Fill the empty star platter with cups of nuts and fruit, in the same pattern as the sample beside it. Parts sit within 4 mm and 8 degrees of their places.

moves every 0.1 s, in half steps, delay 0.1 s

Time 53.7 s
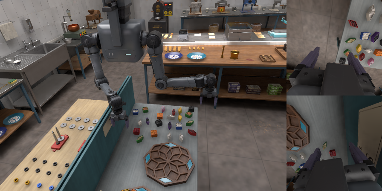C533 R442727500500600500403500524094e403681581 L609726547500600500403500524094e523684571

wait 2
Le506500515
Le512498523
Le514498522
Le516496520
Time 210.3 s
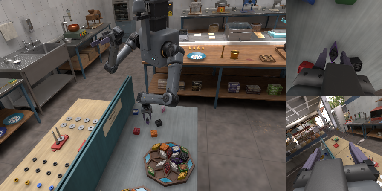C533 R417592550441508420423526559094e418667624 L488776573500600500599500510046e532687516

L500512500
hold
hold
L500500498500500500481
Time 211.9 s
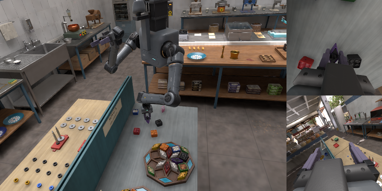C533 R417592550441508420423526559094e418667624 L489772568499600501599501516031e535685513

L516462405500470498500e533436439
L515478397500468500500e552442447
L517490395500466500500
L517498397500466500500
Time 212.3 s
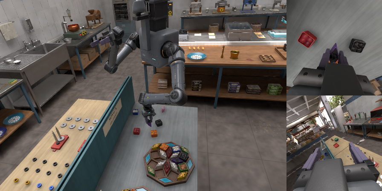C533 R417592550441508420423526559094e418667624 L492765547500600500592500539031e543674501

L517500395500466500500
L517500395500466500500
L517500395500466500500
L517500395500466500500
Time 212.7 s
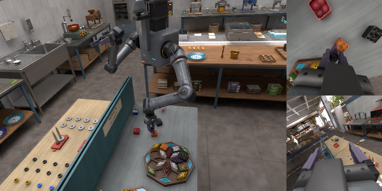C533 R417592550441508420423526559094e418667624 L496765523500600500579500562031e556665496

L517500397498466500500
L517500397498466500500
L515500397500466502500
L515500395500466500500
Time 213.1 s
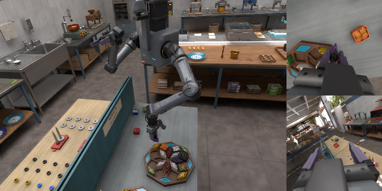C533 R417592550441508420423526559094e418667624 L500765500500600500560500580031e563659494

L517500395500466500500
L515500397500466500500
L516500403498468500500
L513502415498472500500
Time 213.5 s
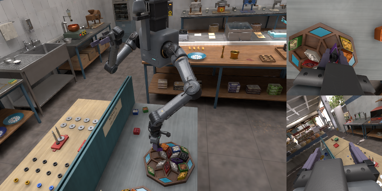C533 R417592550441508420423526559094e418667624 L503765480500600501540499592031e564657493

L508504441500480500500
L506504466500490500500
L503504486498496500500
hold
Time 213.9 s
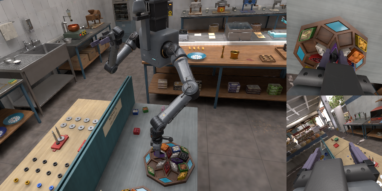C533 R417592550441508420423526559094e418667624 L505766465500600500525500597031e561657493

hold
L500500500
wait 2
L500514500
L498528500
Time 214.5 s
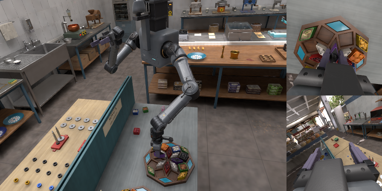C533 R417592550441508420423526559094e418667624 L505766465500600500524500597031e561657493

L498536500
L500538500
L500534500
L500526502
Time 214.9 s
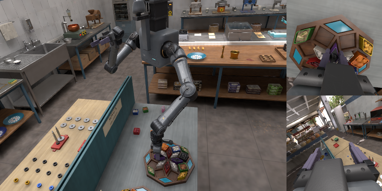C533 R417592550441508420423526559094e418667624 L505772465500600500524500597031e558661494

L500518500
L500510500502500500510
L500504500502498500505
hold
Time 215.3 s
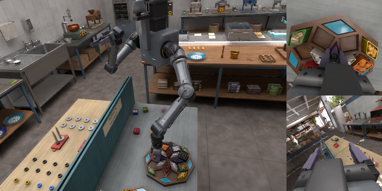C533 R417592550441508420423526559094e418667624 L505778465500600500524500597031e556664495

hold
hold
hold
L500498498
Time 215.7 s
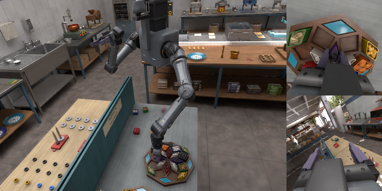C533 R417592550441508420423526559094e418667624 L505778465500600501524499597036e556664495

L500490498
L500482500
L500472500
L500468502500500500530
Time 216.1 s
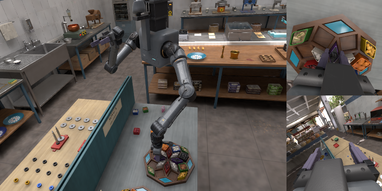C533 R417592550441508420423526559094e418667624 L505775465500600500524500597036e557663495

L497472512
L491482527
L482492554
L475498580500498500500
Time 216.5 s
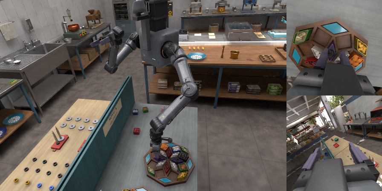C533 R417592550441508420423526559094e418667624 L503770470500600500524500597050e560660494

L472500596500496500500e502508504
L469500601500496500500e494510503
L467500603500496500500
L469502605
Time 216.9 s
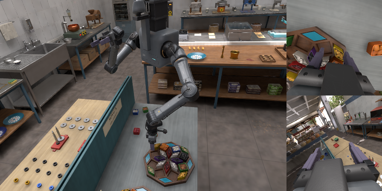C533 R417592550441508420423526559094e418667624 L497769491500600500521500598066e561661495

L469500605500498500500
L469500603500496500500
L467500605502496500500
L467500605502496500500
